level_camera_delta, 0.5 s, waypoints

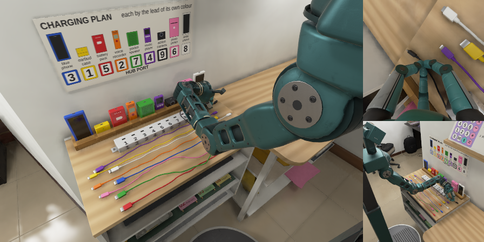R 146 574 766, 40 84 38, -61 55 -57, 0, tips 0 -5 153, 7 4 154, -7 4 153. Base. Camera 592, 1 67 74, 100 -1 0

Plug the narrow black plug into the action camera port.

R500501500500500500515t500491499i507504498m493504498
